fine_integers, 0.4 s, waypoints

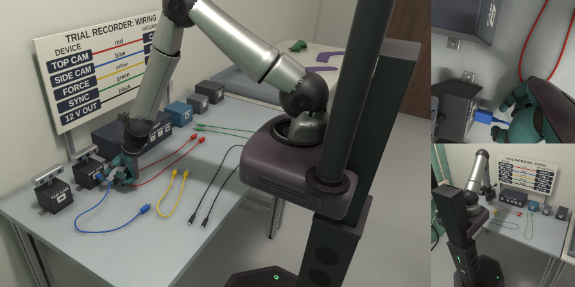R 571 205 839, 46 69 -56, -11 -59 -80, 13, tips 15 27 124, 15 67 125, 7 43 74, -10 40 66, -22 39 59. Base. Camera -123 731 1502, 42 -73 -54, -85 -52 3
57134,20492,83949,-21753,3843,-4720,1331,1477,2673,12422,1496,6658,12521,667,4350,7449,-987,4033,6561,-2170,3856,5923,0,0,0

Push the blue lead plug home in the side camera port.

57378,20851,84524,-26634,1508,-7349,1328,1494,2678,12423,1505,6634,12495,661,4360,7469,-987,4032,6506,-2136,3867,5880,10,2,-2
